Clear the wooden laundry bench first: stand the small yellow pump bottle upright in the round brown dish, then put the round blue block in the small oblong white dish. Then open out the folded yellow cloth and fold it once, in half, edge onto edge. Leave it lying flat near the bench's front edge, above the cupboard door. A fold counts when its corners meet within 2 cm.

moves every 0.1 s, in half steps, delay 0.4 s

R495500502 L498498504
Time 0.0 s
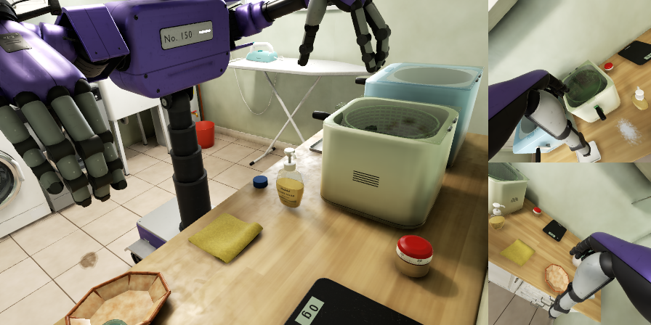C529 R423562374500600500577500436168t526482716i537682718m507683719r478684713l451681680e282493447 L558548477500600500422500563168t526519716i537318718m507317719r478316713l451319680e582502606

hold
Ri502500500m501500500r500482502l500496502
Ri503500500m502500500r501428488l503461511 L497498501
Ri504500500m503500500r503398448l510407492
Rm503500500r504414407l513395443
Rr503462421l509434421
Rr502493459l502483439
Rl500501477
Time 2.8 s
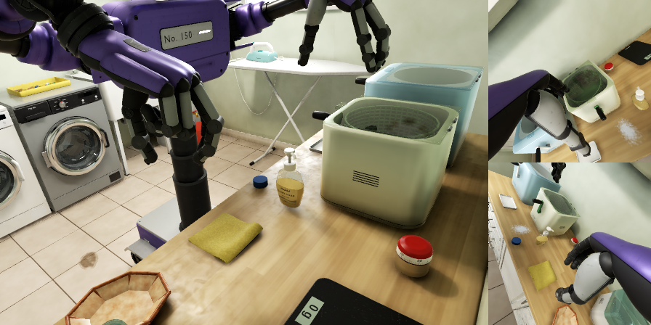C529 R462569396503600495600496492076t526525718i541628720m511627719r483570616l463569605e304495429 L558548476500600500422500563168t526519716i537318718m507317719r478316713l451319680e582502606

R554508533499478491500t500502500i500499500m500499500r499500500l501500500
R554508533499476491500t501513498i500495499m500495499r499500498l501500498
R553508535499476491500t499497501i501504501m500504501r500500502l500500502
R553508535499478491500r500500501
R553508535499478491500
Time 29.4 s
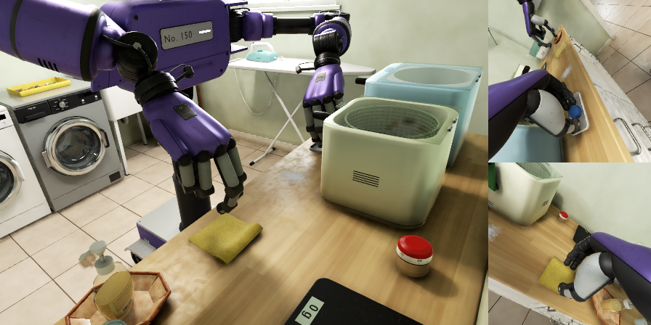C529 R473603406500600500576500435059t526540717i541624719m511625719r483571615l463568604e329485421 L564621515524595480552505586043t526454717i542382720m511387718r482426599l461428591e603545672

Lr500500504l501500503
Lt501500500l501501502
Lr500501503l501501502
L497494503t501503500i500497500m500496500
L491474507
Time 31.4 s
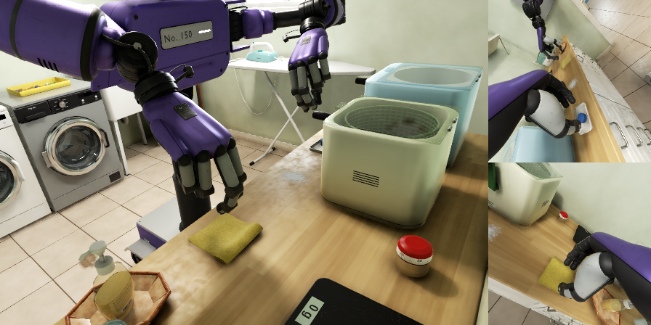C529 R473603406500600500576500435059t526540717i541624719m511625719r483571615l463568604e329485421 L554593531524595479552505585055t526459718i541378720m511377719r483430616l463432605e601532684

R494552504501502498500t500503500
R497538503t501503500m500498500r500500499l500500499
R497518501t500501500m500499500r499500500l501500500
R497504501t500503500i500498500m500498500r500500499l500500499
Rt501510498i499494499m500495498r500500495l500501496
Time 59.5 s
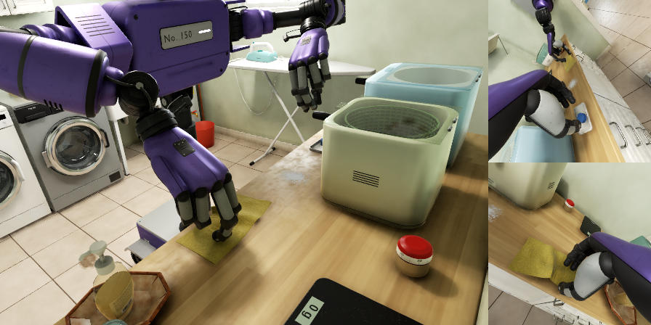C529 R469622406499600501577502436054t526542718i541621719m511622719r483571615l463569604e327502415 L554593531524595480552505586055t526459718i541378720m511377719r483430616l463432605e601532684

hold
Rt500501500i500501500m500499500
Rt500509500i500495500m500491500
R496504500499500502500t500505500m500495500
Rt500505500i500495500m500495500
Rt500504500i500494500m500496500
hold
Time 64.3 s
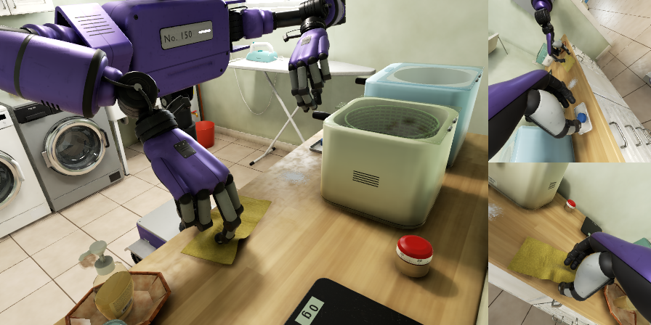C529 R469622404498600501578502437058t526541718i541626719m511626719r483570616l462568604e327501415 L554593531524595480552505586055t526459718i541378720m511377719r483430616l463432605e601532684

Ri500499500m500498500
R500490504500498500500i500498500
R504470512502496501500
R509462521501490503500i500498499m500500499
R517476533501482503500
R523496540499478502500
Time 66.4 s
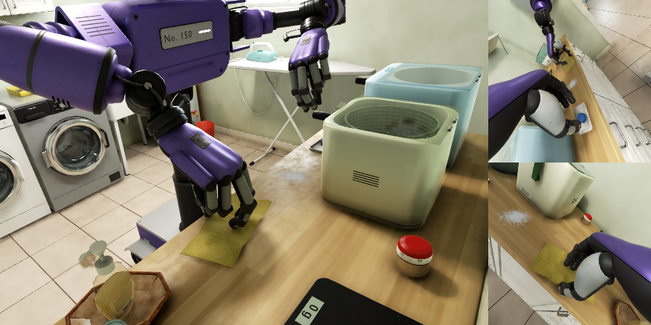C529 R476622415498600501589502455054t526541718i541621719m511622719r483570616l462568604e333498415 L554593531524595480552505586055t526459718i541378720m511377719r483430616l463432605e601531684

R497504501
hold
Rt500507500i500493500m500492500
Rt500512500i500489500m500488500
R495506502t500502500i500499500m500499500
Rt501508498i499496499m499496498r500501498l501501498
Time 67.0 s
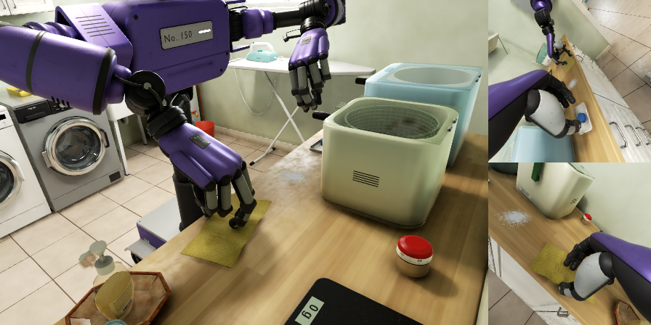C529 R476622415499600501589502455054t526541718i542621719m511622719r483570616l462568604e333498415 L554593531524595480552505586055t526459718i541378720m511377719r483430616l463432605e601531684

Rt501516496i499492498m499492497r500500495l501501495
Rt502523494i499487497m499487496r500500495
Rr500500495l501501496
Rt501509498i499494499m500495499r500500495l501501496
Ri499497500r499501495l501501496
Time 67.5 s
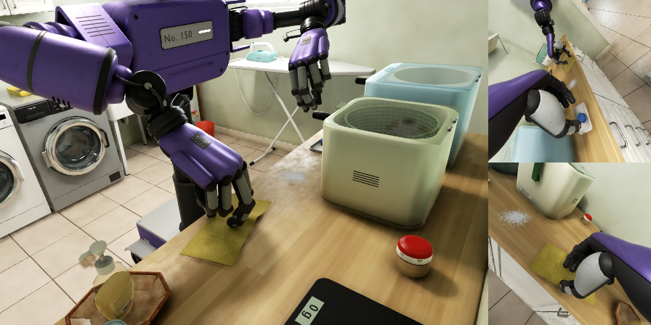C529 R476623416499600501589502455040t526549717i541615719m511615719r483570616l463568604e333498415 L554593531524595480552505586055t526459718i541378720m511377719r483430616l463432605e601531684

Rr499501495l501501496
R499498502500500500500t498482506i502510504m501509504r500499506l500499504
Ri502513504r500499507
Ri503514504
Rt500494501i502511502r500500503l500500503
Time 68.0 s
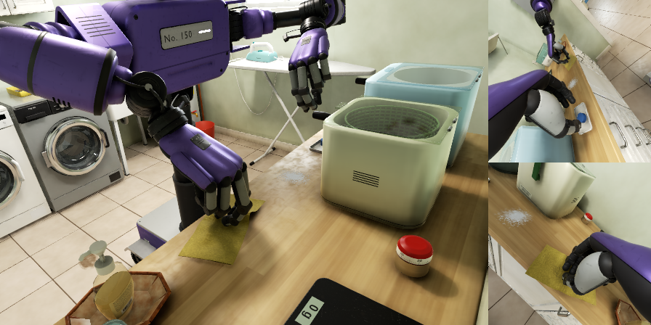C529 R476623416498600501589502455003t528572712i540601716m510601715r483570607l463570596e333498414 L554593531524595480552505586055t526459718i541378720m511377719r483430616l463432605e601531684

Rt500496500r500501503l500500503
R496504500t500492501i501511502m500504501l500500503
R496504500499504502500t500484500i501520501m499514500
R494502498499508502500t500483500i500521501m499515500l501499501
R495504496499510502500t500490500i500518501m499513500
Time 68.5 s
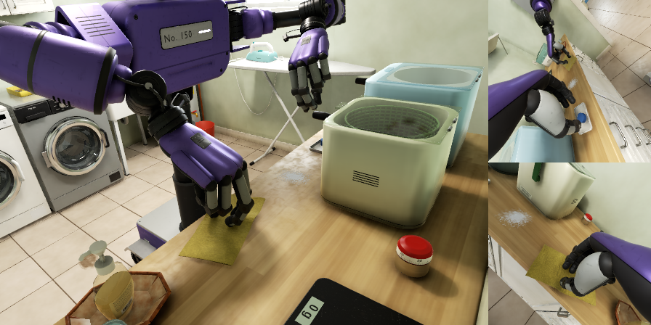C529 R476622416498600501589502455027t527557717i542609719m511610719r483569613l463569601e333498415 L554593531524595480552505586055t526459718i541378720m511377719r483430616l463432605e601531684

R493504495499510502500t499500500i500509500m500505500
R493504497501512503500t500504500i500504500m501498500
R493504497501512503500t500504500i500501500m501495500
R493504495498512504500i500498500m500494500
R493504497498512504500i500496500m500496500
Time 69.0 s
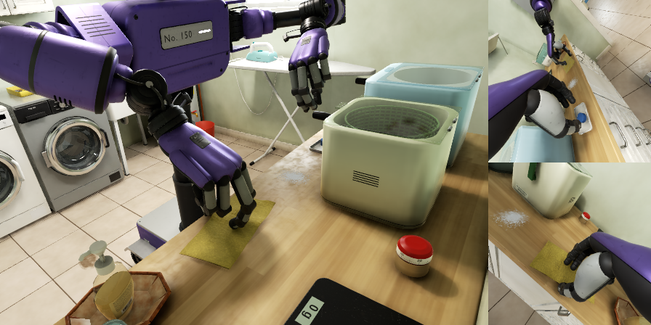C529 R476622415499600501587502451062t526538718i542628720m510625719r483570615l463568604e333498414 L554593531524595480552505586055t526459718i541378720m511377719r483430616l463432605e601531684

R493504497499510502500i499494500m500497500
R493504497499508502500i499494500m500500499
R492504499499508502500i499494500m500501500
R494506500500506500500i500495500
R494504500500502500500i500495500
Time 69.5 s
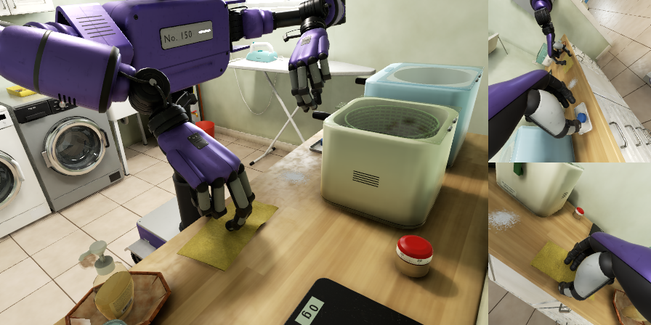C529 R475622414499600501581502441057t526542718i542629720m511621719r483570615l463568604e335498414 L554593531524595480552505586055t526459718i541378720m511377719r483430616l463432605e601531684

R493504501499500502500
hold
hold
Rt500505500i500493500m500495500
Rt500511500m500489500
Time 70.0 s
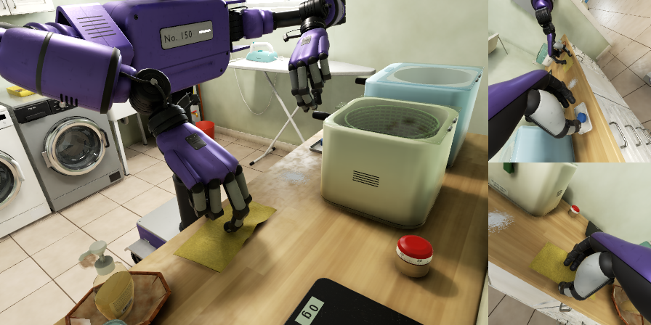C529 R475623413500600500578500437053t526542718i542622720m511621719r483570615l463568604e334499414 L554593531524595480552505586055t526459718i541378720m511377719r483430616l463432605e601531684

Ri500493500m500495500
Rt500504500i500494500m500495500
Ri500497500m500499500
Rt501508497i499494498m500494498r500500497l500501498
Rt501518495i498490497m499490497r500500495l501501495
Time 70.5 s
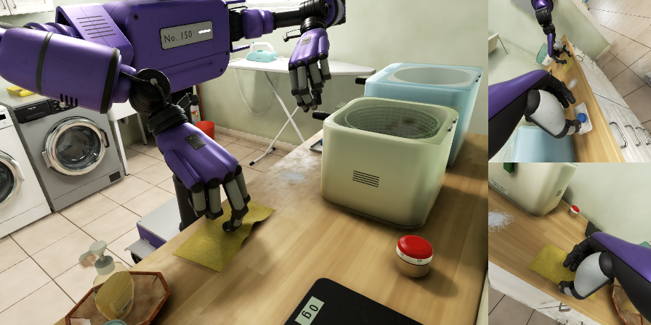C529 R475622413500600500578500437043t526547718i542616720m511616719r483570615l463568604e334499414 L554593531524595480552505586055t526459718i541378720m511377719r483430616l463432605e601531684

Rt501520495i498489497m499490497r500500495
Rr500500495l501501496
Rm500496499r499501495l501501496
Rt500499501i500499500m500499500r499501495l501501496
Rt499494502i501501501m500500501r500501495l500501496
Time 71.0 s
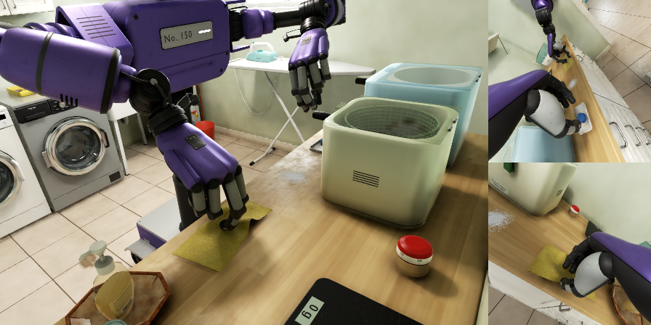C529 R475623413500600500578500437023t527559715i541609719m511607718r483570613l463569601e335499414 L554593531524595480552505586055t526459718i541378720m511377719r483430616l463432605e601531684

Rt499493503i501502502m501502502r500501495l500501496
Rt499493502r500501495l500501496
Rt500495502i500503501m500503501r499501498l500500498
R497500501502500501500t500490501i501509501m500508501r500499503l501499503
Rt500483501i501516501m500515501r500499507l501497510
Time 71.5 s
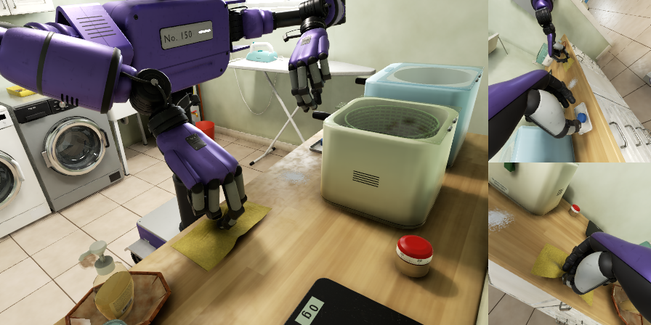C529 R474623413499600500578500437006t527569714i540602717m510601717r483571605l463571595e335499414 L554593531524595480552505586055t526459718i541378720m511377719r483430616l463432605e601531684

Rt500482501i501517501m500516501r500499513l501497510
R497500501501500503500i500515501m500514501l500499504
Ri500511501m500510501r499501506l500500503
Rr500501502l501500503
Ri501505501m500504501r500500501l501500503
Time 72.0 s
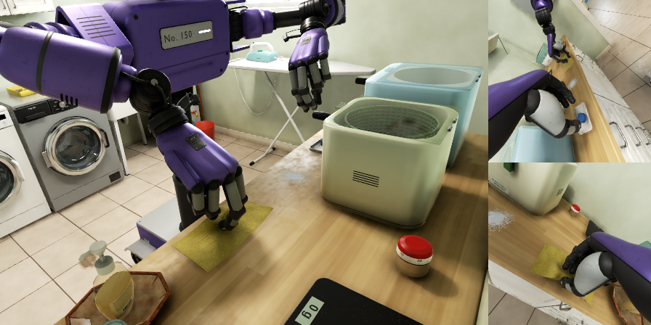C529 R475623413499600501578501437028t527555717i541608718m511610718r483570605l463570595e335499414 L554593531524595480552505586055t526459718i541378720m511377719r483430616l463432605e601531684

Rl501500502
hold
Ri500502500m500501501
R496504500i500501500m500500501
R496504500500500500500
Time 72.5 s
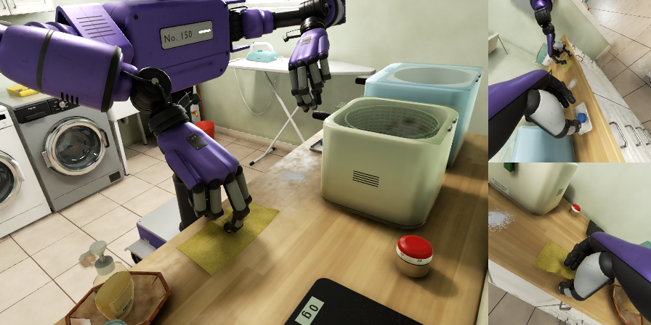C529 R475623413499600501578502437055t526542717i541623719m511624719r483570615l463568604e336498414 L554593531524595480552505586055t526459718i541378720m511377719r483430616l463432605e601531684

Ri500500501m500500501
R496504500500500500500i500499501m500499501
hold
Ri501499500
hold
Ri500499499
Rm501500500
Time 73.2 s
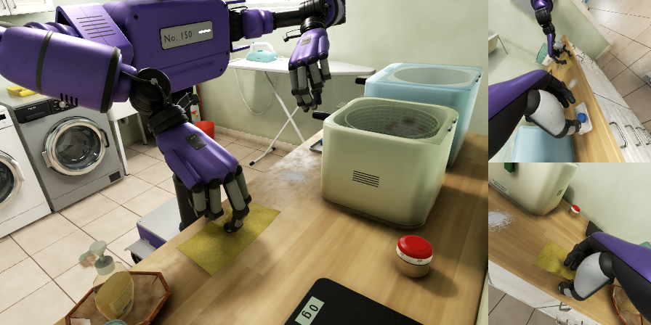C529 R475623413500600500578500437054t526542717i541623720m511622720r483570616l463568604e335499414 L554593531524595480552505586055t526459718i541378720m511377719r483430616l463432605e601531684

Ri500499500
hold
R499496502500500500500t500499500i500501500m500501501
R502482505502500501500
R507466509502498501500
R524468521501490503500m499500499
R541484532501484503500
R547504532499484502500
R539518527500486500500
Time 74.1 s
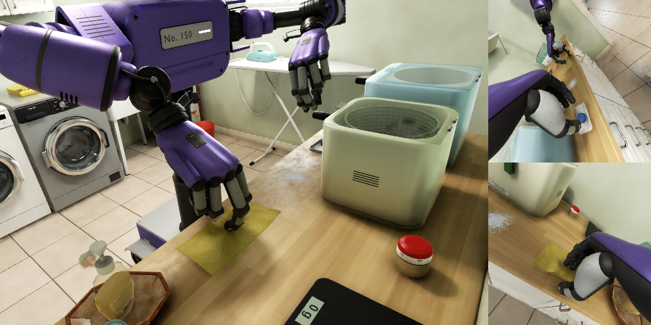C529 R475620413500600501578501437055t526542717i542622719m512622720r483570616l463568604e335498414 L554593531524595480552505586055t526459718i541378720m511377719r483430616l463432605e601532684

R520524519
R506524507
R497516501500498494500
R496506500
hold
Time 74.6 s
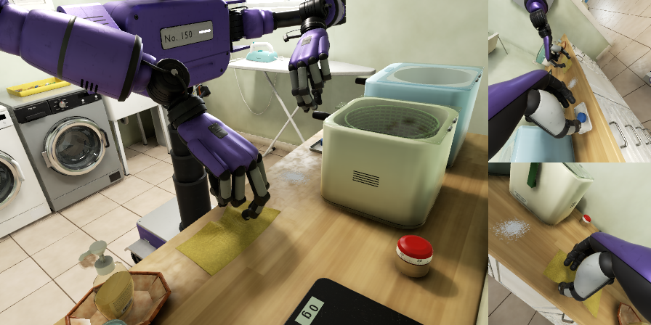C529 R485620421496600501585504448055t526541717i542622719m511622719r483570616l463568604e348490414 L554593531524595480551505586055t526459718i541378720m511377719r483430616l463432605e601531684

Ri500501501
R497504501
hold
R497506501501502503500m501501501
Ri500503501
